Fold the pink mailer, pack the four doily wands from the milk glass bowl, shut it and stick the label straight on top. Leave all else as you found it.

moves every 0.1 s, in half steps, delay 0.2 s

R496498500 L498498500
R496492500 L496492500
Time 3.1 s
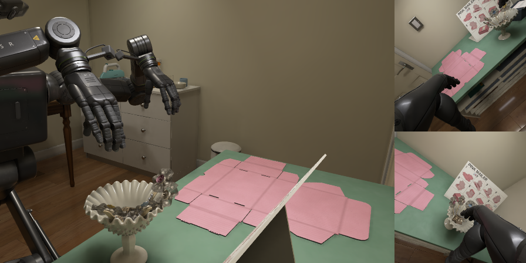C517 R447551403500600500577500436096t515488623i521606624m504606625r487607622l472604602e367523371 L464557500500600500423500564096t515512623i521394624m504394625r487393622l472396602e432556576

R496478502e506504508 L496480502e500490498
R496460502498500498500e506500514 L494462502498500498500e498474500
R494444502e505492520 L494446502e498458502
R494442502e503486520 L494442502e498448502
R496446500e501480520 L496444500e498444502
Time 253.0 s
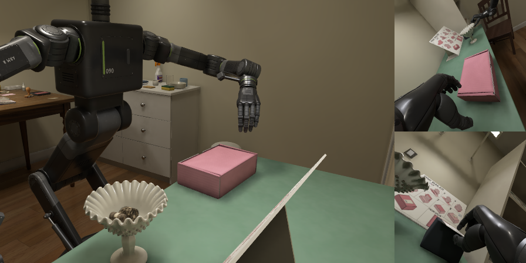C517 R429588335575548455541412475003t515533624i516559626m506543574r490540567l478539560e370527406 L537572506499599489512511599075t515499625i521408625m504408625r488408622l472408608e517530608

Rt500504500i501495500
Rt500504500i501495500
Rt500504500i500498500
Rt500505500i500500499
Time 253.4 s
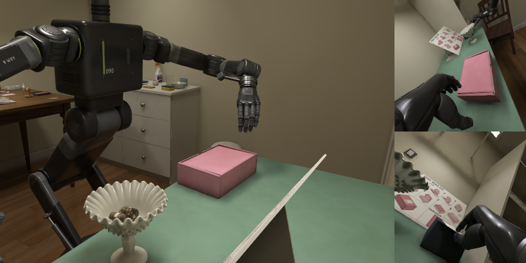C517 R429588335575548455541412475000t515537624i517554626m506543574r490540567l478539560e370527406 L537572506499599489512511599075t515499625i521408625m504408625r488408622l472408608e517530608

Rt500505498i500494498r500500499l501500499
Rt501511496i502487496m500500498r500500497l501501498
Rt501517493i503482493m500500497l501500497
R498498501t502519493i503483493m500500497r500500497
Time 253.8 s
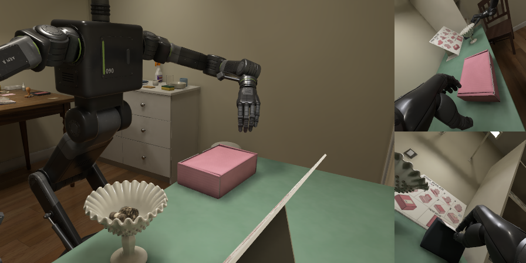C517 R429588336575548455540412475000t515537625i516552626m506543574r490540566l479539560e370527406 L537572506499599489512511599075t515499625i521408625m504408625r488408622l472408608e517530608

Rm500500497r500500497l501500497
R499500503m500500497r500500497
Rt501517493i502483492m500500497r500500497l500500498
Rm500500497r500500497l500500498
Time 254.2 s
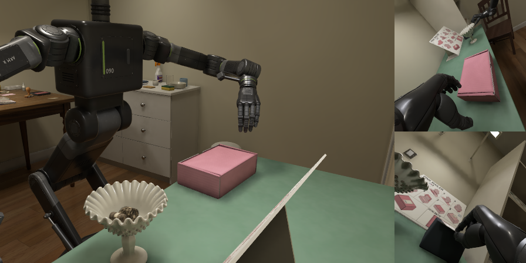C517 R429587335575547454540412475000t516539624i518551626m506543570r490540562l479539556e370527406 L537572506499599489512511599075t515499625i521408625m504408625r488408622l472408608e517530608

Rm500500497l500500498
R499496503t501516494m500500497r500501497l500501498 Lt500499500i500503500m500503500r500502500l500508502
R501480502 Lt500493500i500509500m500508500r500508500l500514502
R503460501m500501497l500501498e466472502 Lt500490500i500512500m500512500r500512500l500514501
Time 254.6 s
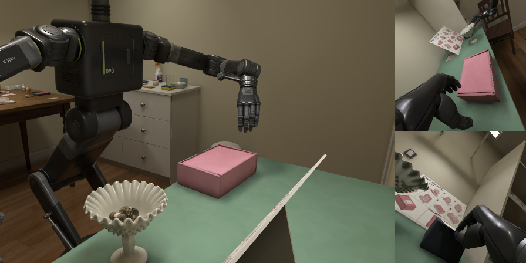C517 R429588335575547454540412475000t515540624i517552625m506543567r490540559l479539553e370527406 L537572506499599489512511599075t515499625i521408625m504408625r488408622l472408608e517530608

R504444502e451466504 Lt500490500i500512500m500512500r500512500l500505500
R503434505r500501499l500501499e442462509 Lt500491500i500505500m500507500r500510500l500503500
R504418514 Lt500491500i500505500m500505500r500505500
R506402522501500502500 Lt500498500m500502500r500503500
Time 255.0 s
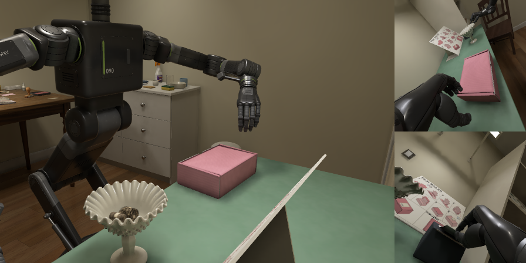C517 R430581335575548454541412475000t515541624i517551625m506544563r490541557l478541551e365523406 L537572506499599489512511599052t515489625i521422625m504421625r488421622l472421609e517529608

R512396532i503483493m500501499r499501499 Lt501488498i500510499m500506499
R517398539502498503500 Lt500498500i500502500m500502500
R530410550 Lt500490498i500504499m500503499
R544426558501496502500 Lt499503500i500496500m500499500
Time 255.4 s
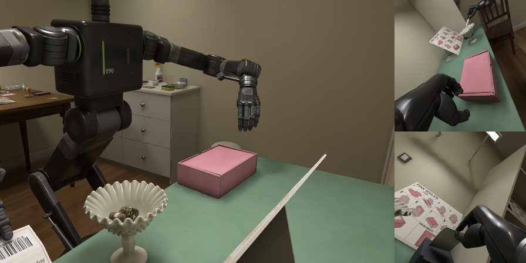C517 R431564339574549454541413474000t515541624i517551625m506545563r490542556l478541551e350513410 L537572506499599489512511599037t515479624i521429625m504426625r488425622l472423609e517530608

R567448572501496502500
R582464582501496502500 Lt500505501i500497501
R591478590502494503500
R595484592
